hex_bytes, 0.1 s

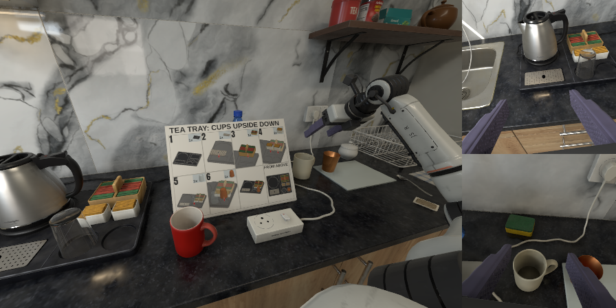R 333 194 628, -13 64 76, 99 1 16, 84. L -480 152 -9, -23 57 79, 96 0 29, 93. Base. Head -46 24. Camera 407, 0 41 91, 100 0 0

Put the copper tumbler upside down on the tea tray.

7B68FF8AA7B97FC82D581800800800800800800452800800800800800
